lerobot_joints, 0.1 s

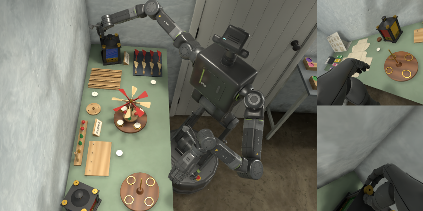R joints 22 104 -61 64 80 -51 85, 171 -856 177, 0 0 -100, -26 -96 0, 20, tips 13 29 124, 23 65 125, 5 64 125, -10 40 58, -21 40 52. L joints 55 39 -37 116 43 -103 45, 485 202 286, 0 0 -100, -100 0 0, 96, tips 15 12 123, 21 -106 124, 4 -106 125, -13 -107 122, -28 -104 102. Torso joints 363. Base. Camera 995 431 1521, -45 -37 -81, -74 67 10
{"right_j1.pos": 21.7, "right_j2.pos": 103.6, "right_j3.pos": -61.4, "right_j4.pos": 63.6, "right_j5.pos": 79.5, "right_j6.pos": -51.4, "right_j7.pos": 85.4, "right_grip.pos": 21, "right_thumb_x.pos": 12.9, "right_thumb_y.pos": 29.0, "right_thumb_z.pos": 124.2, "right_index_x.pos": 23.5, "right_index_y.pos": 64.6, "right_index_z.pos": 124.8, "right_middle_x.pos": 5.2, "right_middle_y.pos": 64.1, "right_middle_z.pos": 124.8, "right_ring_x.pos": -9.7, "right_ring_y.pos": 40.1, "right_ring_z.pos": 57.9, "right_little_x.pos": -21.2, "right_little_y.pos": 40.2, "right_little_z.pos": 52.2, "left_j1.pos": 55.4, "left_j2.pos": 39.4, "left_j3.pos": -36.7, "left_j4.pos": 115.7, "left_j5.pos": 43.3, "left_j6.pos": -102.6, "left_j7.pos": 45.2, "left_grip.pos": 100, "left_thumb_x.pos": 15.1, "left_thumb_y.pos": 12.0, "left_thumb_z.pos": 123.1, "left_index_x.pos": 21.1, "left_index_y.pos": -105.7, "left_index_z.pos": 124.2, "left_middle_x.pos": 4.0, "left_middle_y.pos": -106.2, "left_middle_z.pos": 125.3, "left_ring_x.pos": -12.5, "left_ring_y.pos": -106.9, "left_ring_z.pos": 121.5, "left_little_x.pos": -28.1, "left_little_y.pos": -104.4, "left_little_z.pos": 102.2, "t1.pos": 362.6, "forward.pos": 0.0, "left.pos": 0.0, "turn_left.pos": 0.0}

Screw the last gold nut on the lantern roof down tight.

{"right_j1.pos": 26.1, "right_j2.pos": 108.0, "right_j3.pos": -72.4, "right_j4.pos": 66.8, "right_j5.pos": 89.0, "right_j6.pos": -33.0, "right_j7.pos": 63.0, "right_grip.pos": 24, "right_thumb_x.pos": 13.9, "right_thumb_y.pos": 27.7, "right_thumb_z.pos": 123.1, "right_index_x.pos": 23.4, "right_index_y.pos": 66.5, "right_index_z.pos": 124.9, "right_middle_x.pos": 5.2, "right_middle_y.pos": 65.7, "right_middle_z.pos": 123.8, "right_ring_x.pos": -9.9, "right_ring_y.pos": 40.1, "right_ring_z.pos": 58.1, "right_little_x.pos": -20.8, "right_little_y.pos": 40.2, "right_little_z.pos": 52.0, "left_j1.pos": 55.4, "left_j2.pos": 39.4, "left_j3.pos": -36.7, "left_j4.pos": 115.6, "left_j5.pos": 43.3, "left_j6.pos": -102.6, "left_j7.pos": 45.1, "left_grip.pos": 100, "left_thumb_x.pos": 15.1, "left_thumb_y.pos": 12.0, "left_thumb_z.pos": 123.1, "left_index_x.pos": 21.1, "left_index_y.pos": -105.7, "left_index_z.pos": 124.2, "left_middle_x.pos": 4.0, "left_middle_y.pos": -106.2, "left_middle_z.pos": 125.3, "left_ring_x.pos": -12.5, "left_ring_y.pos": -106.9, "left_ring_z.pos": 121.5, "left_little_x.pos": -28.1, "left_little_y.pos": -104.4, "left_little_z.pos": 102.2, "t1.pos": 362.7, "forward.pos": 0.1, "left.pos": -0.1, "turn_left.pos": 0.0}
